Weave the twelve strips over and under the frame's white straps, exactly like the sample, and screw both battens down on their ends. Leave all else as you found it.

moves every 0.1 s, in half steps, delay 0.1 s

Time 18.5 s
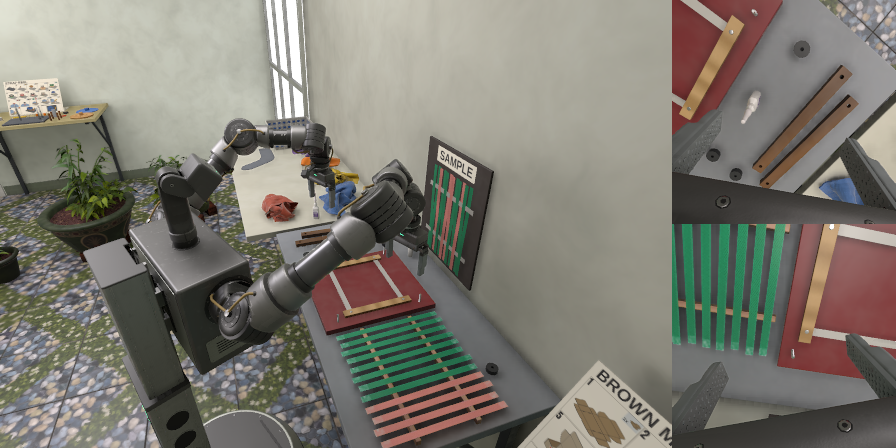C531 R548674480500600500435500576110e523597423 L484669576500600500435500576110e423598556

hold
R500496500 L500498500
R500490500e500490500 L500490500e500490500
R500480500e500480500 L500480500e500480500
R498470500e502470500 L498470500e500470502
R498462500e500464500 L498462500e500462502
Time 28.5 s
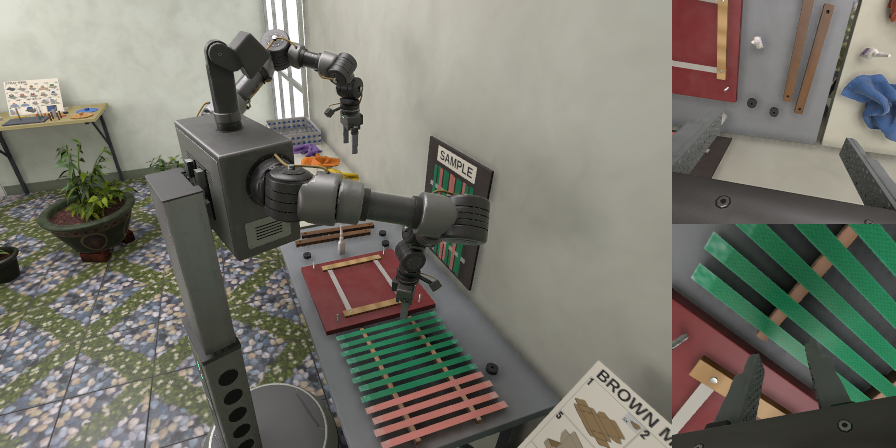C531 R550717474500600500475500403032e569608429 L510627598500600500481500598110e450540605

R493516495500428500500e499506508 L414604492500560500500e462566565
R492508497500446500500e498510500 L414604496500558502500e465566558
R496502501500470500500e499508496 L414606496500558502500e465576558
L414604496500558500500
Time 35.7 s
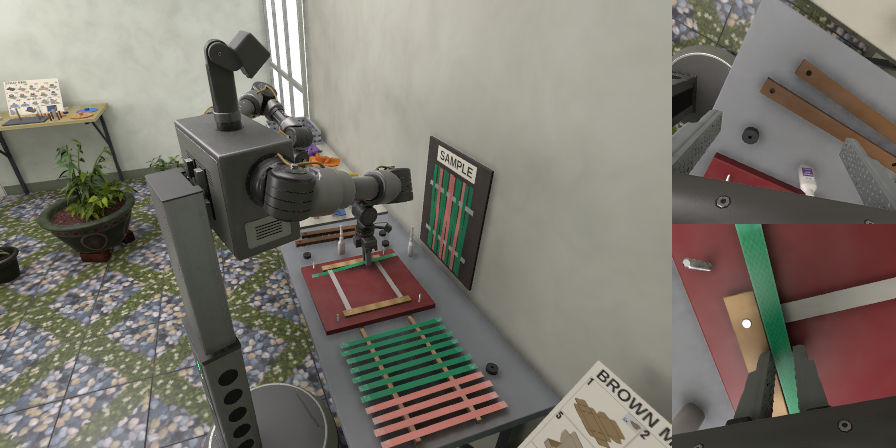C531 R526721547506600501530500405018e540619499 L462687594500600500582500557110e428585633

R498500500500500500503
hold
hold
hold
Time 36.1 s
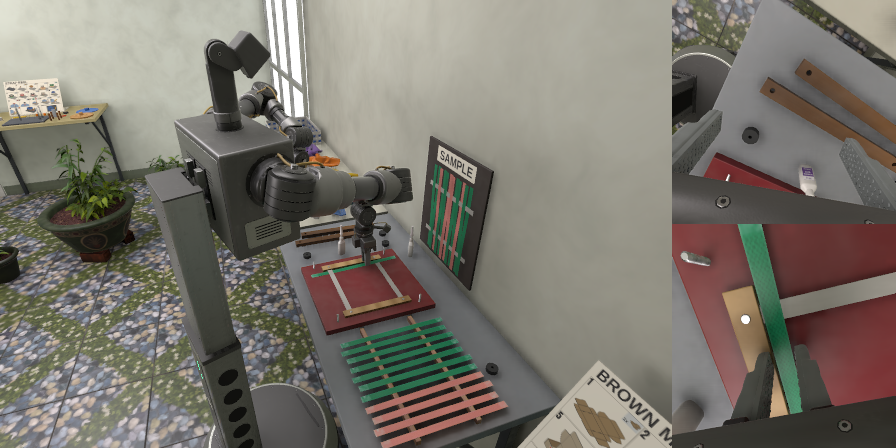C531 R525721547506600502530500405021e540619499 L462687594500600500582500557110e428585633

hold
hold
R502496488
R502490472
R503490440500500502500
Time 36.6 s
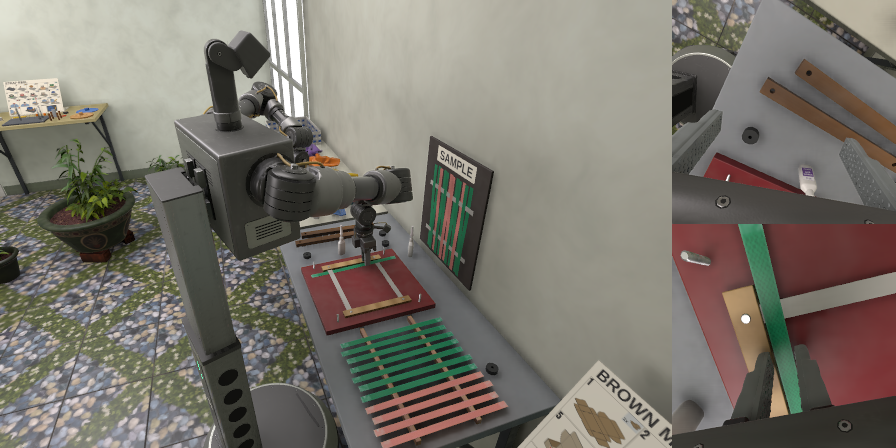C531 R525721546506600501530500405021e541619498 L462687594500600500582500557110e428585633

R503492408
R507496380500500502500e565494416
R507498364499498504500e564494404
R506502357e559498395
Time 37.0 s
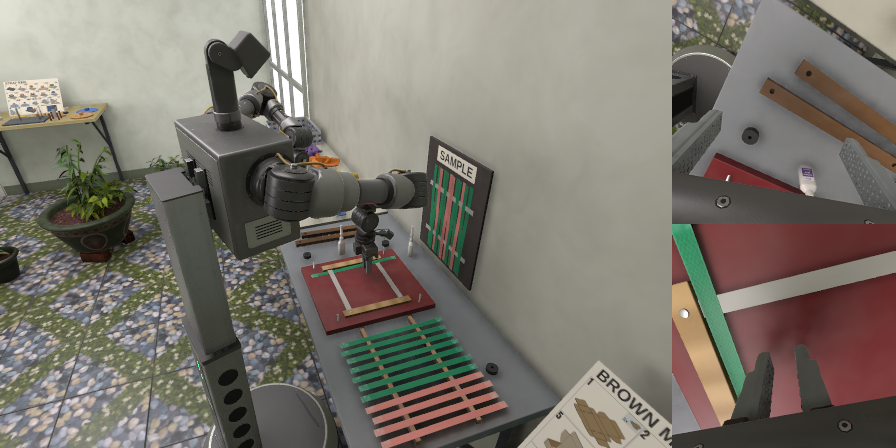C531 R526719526505600502530500405021e555617481 L462687594500600500582500557110e428585633

R505502355499500504500e552502390
R505502355497500504500
R506500357
R506500359497500504500
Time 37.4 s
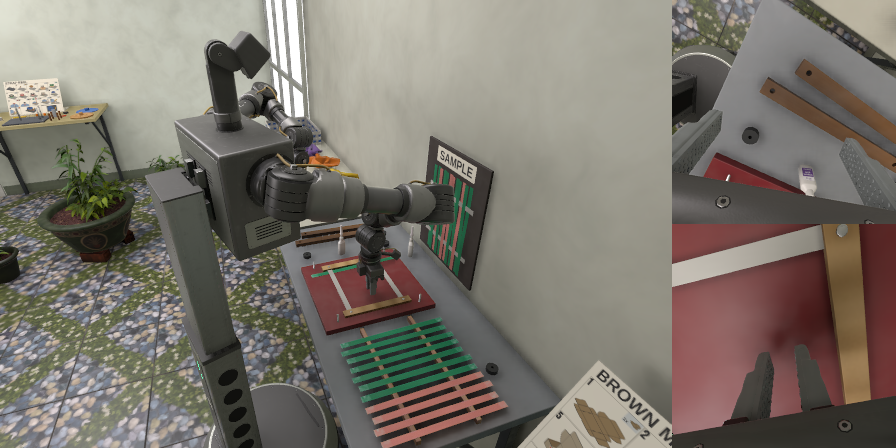C531 R527719500503600501531500405021e562617463 L462687594500600500582500557110e428585633

R504502359
R503504365
R503506377500498502500e496508356
R503508409e489510379
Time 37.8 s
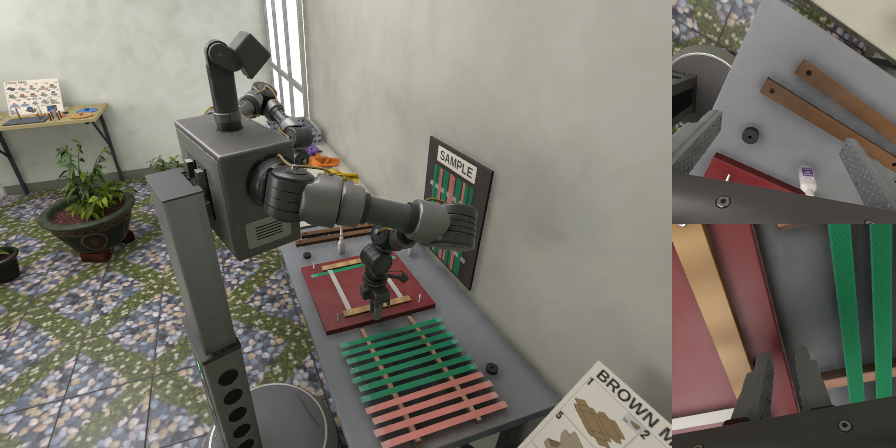C531 R527719468501600501531500405021e566618428 L462687594500600500582500557110e428585633

R504508442500500502500
R502504474
hold
R500500502
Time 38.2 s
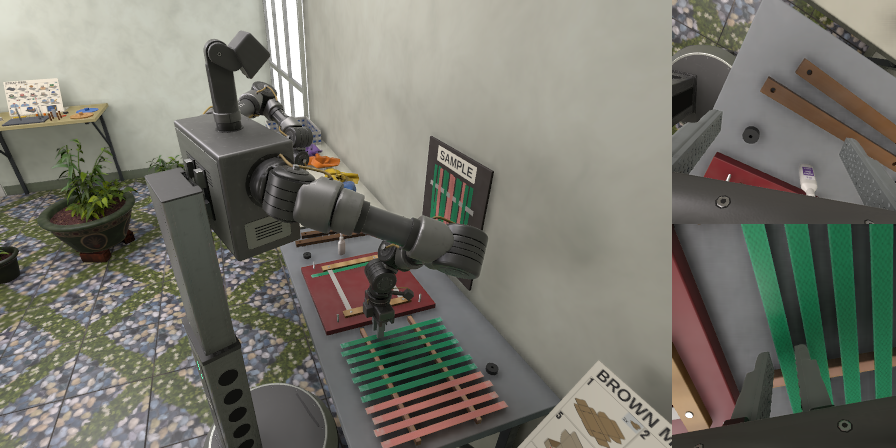C531 R528721457500600501531501405021e564619417 L462687594500600500582500557110e428585633

hold
R500502500
R500508500
R500516500
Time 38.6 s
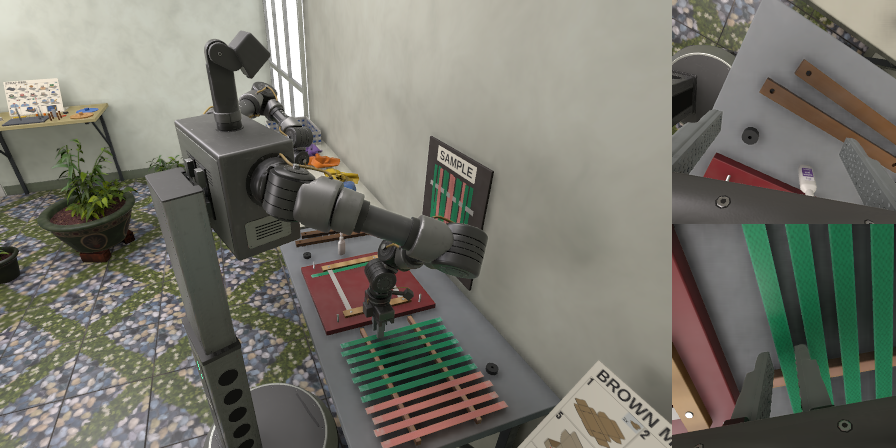C531 R528721458500600501531500405021e564619417 L462687594500600500582500557110e428585633

R502522502498500500500
R502520502
R500512502
hold
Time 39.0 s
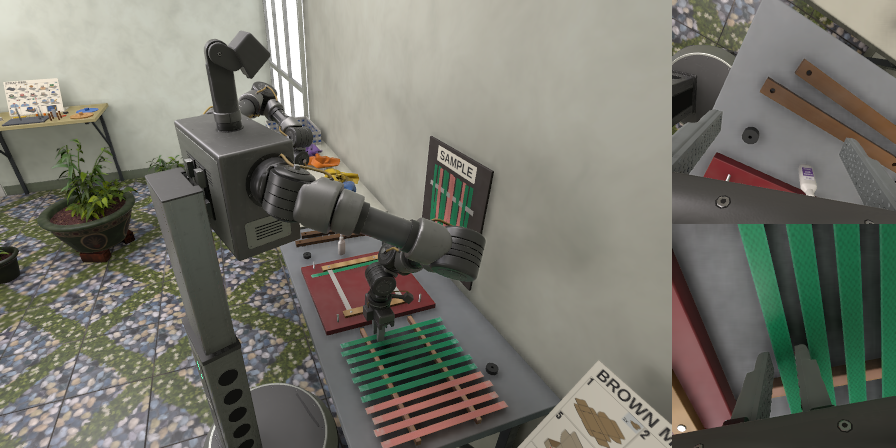C531 R528725458500600500531500405021e564622418 L462687594500600500582500557110e428585633

hold
R500500500500500500497
R500500500500500500496
hold
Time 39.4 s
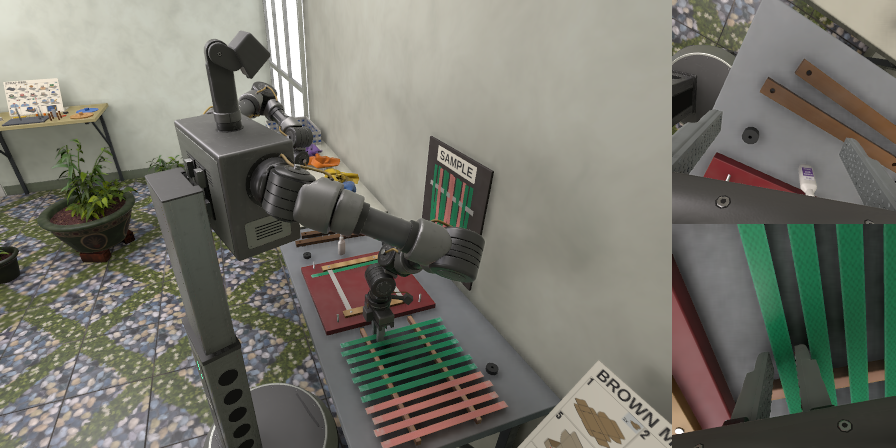C531 R528725458500600500531500405018e564622419 L462687594500600500582500557110e428585633

hold
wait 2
R500488500
R497474504
R487460518
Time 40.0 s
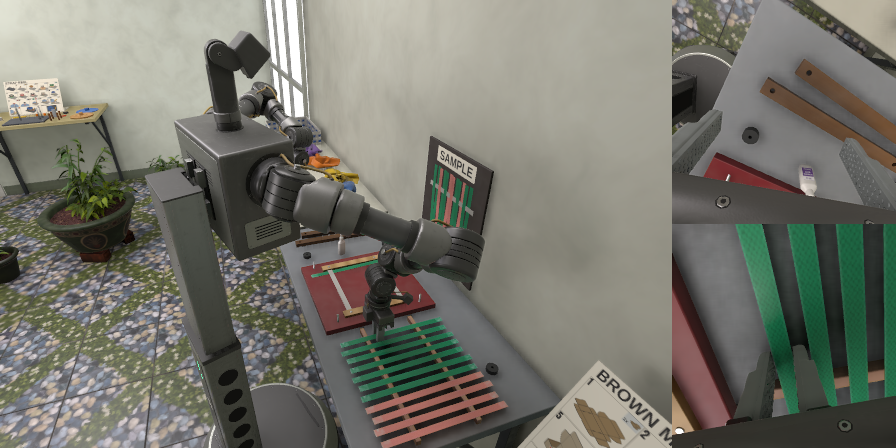C531 R528724458500600500531500405018e564622419 L462687594500600500582500557110e428585633

R475452535
R459452559500502500500
R445458577e506490640
R430474595e492500671
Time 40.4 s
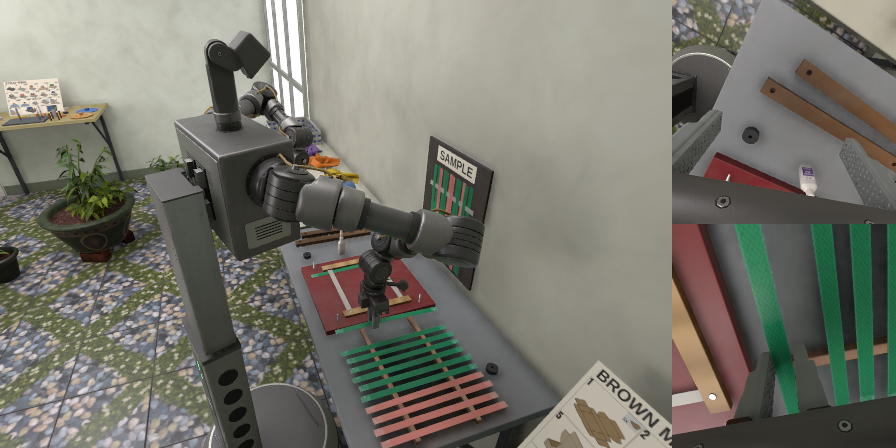C531 R523715464500600500531500405018e566618429 L462687594500600500582500557110e428585633

R425490602e471510676
R422504604
R422510604
R425514602
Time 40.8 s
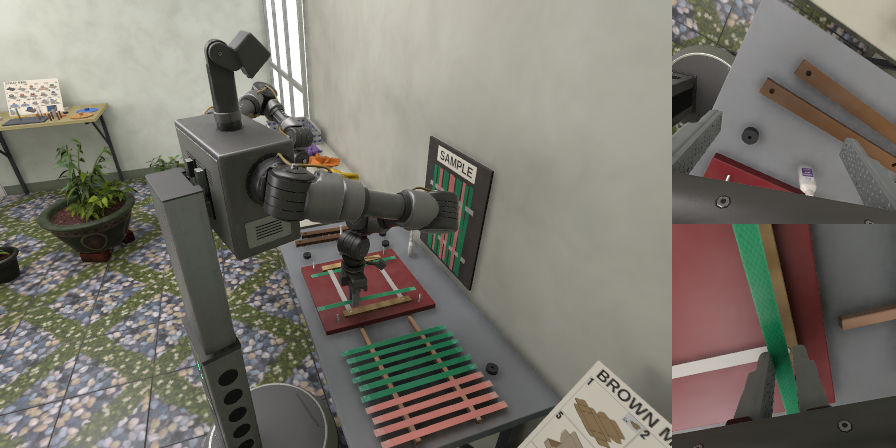C531 R509713485500600500530500405018e561620464 L462687595500600500582500557110e428585633

R422516604e426514621
R422516606e420494622
R424514604e418492607
R432514595e421502584
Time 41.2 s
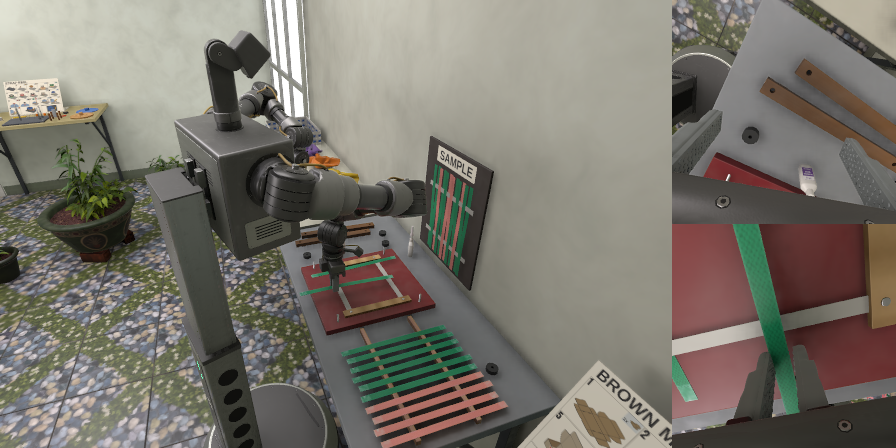C531 R493716506500600499530499405018e546623490 L462687594500600500582500557110e428585633

R440512582
R458508557
R473504534
R490504515
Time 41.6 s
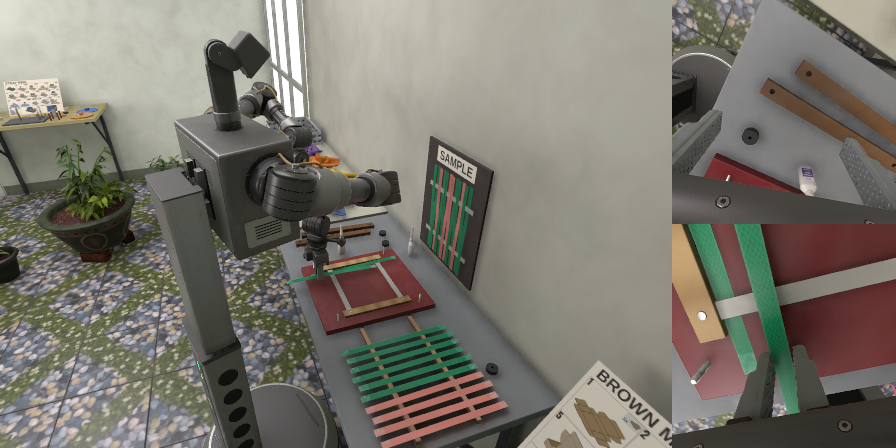C531 R481718524500600499530499405018e532623504 L462687595500600500582500557110e428585633

R497502506
hold
hold
R504506499499500504500
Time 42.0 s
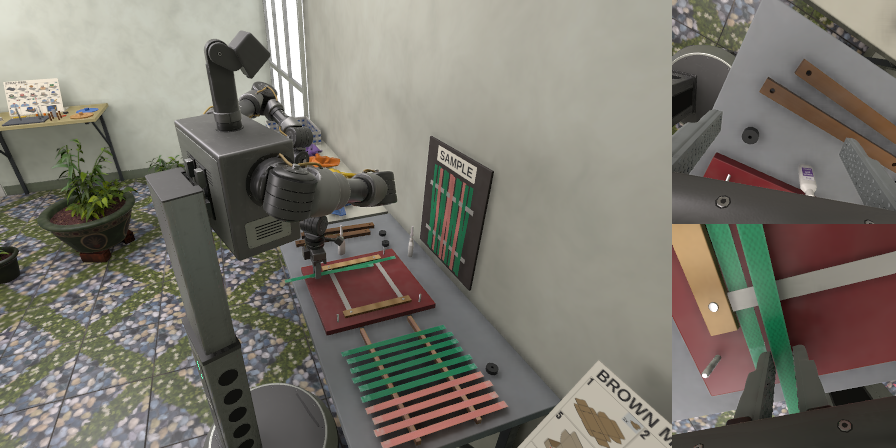C531 R479719526500600500530500405018e530624505 L462687594500600500582500557110e428585633

R510514501499500508500
R523514505499500508500
R536510513499500506500
R550504519
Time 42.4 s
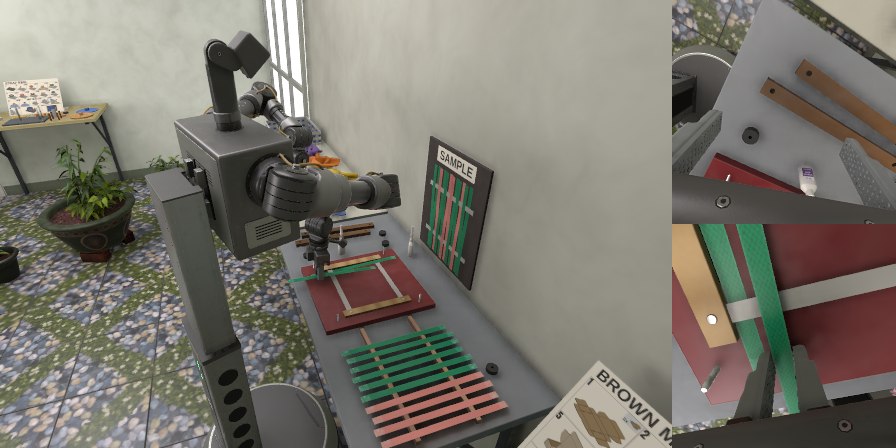C531 R482721527496600499530500405018e533625503 L462687594500600500582500557110e428585633

R555500522
R559500525
R555500524
R550502519
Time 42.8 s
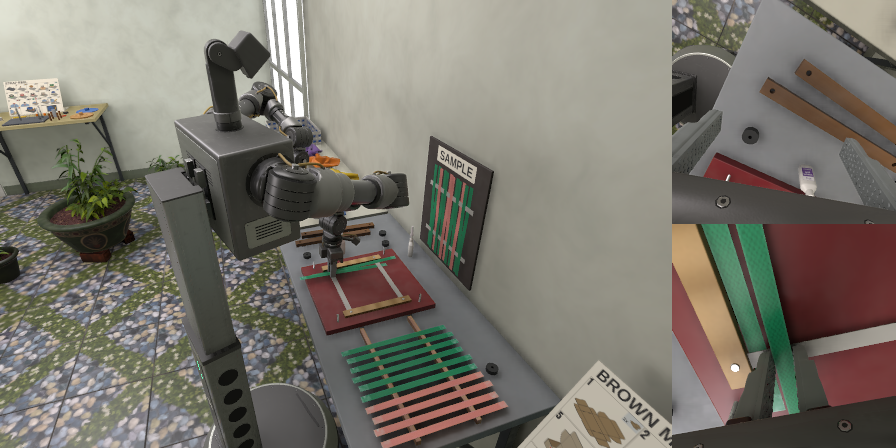C531 R494721532495600499530500405018e538623499 L462687594500600500582500557110e428585633

R544502516500500498500
R533506513501500496500
R521506509
R509504505
